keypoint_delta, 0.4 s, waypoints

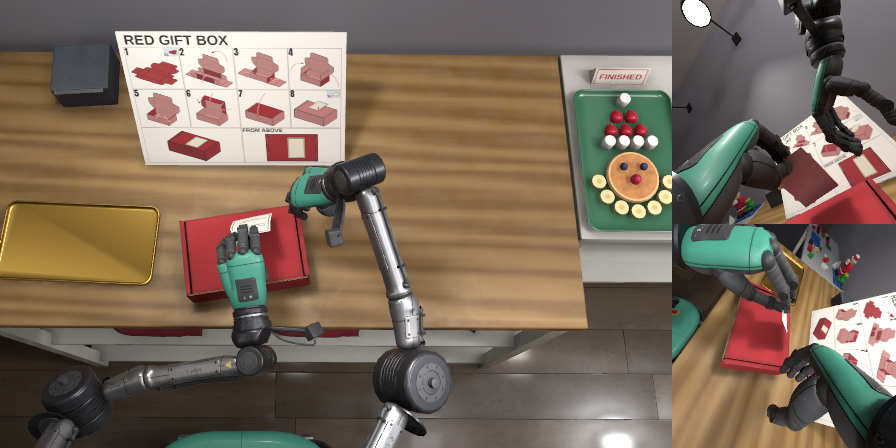R -23 1156 396, 20 98 -4, -94 20 26, 50, tips 15 14 124, 21 79 125, 4 79 125, -13 80 121, -27 82 109. L -146 1126 349, -13 50 85, 8 86 -50, 0, tips 15 -44 122, 21 -53 125, 5 -52 125, -12 -44 120, -27 -50 109. Base. Camera 2164, 0 95 31, 100 0 0

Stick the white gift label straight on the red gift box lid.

R500500500504499499496501501t500500500i500500500m500501501r500500500 L500521501498499500498498500t503473486i497525486m500516490l500499500 B500500500
